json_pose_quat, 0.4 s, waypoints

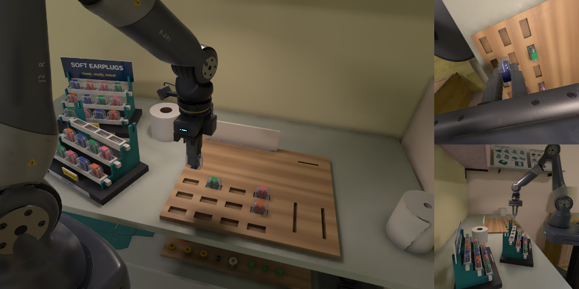R 415 -63 896, 0 0 -100, 98 20 0, 16. Base. Camera -40 -365 1320, 72 39 -58, 50 -86 5
{"arm": {"position": [0.415, -0.063, 0.896], "rotation": [0.002, 0.631, 0.776, -0.001], "gripper": 0.016}, "base": [0.000, 0.000, 0.000]}

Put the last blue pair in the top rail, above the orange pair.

{"arm": {"position": [0.413, 0.077, 0.938], "rotation": [0.000, 0.669, 0.743, 0.002], "gripper": 0.014}}
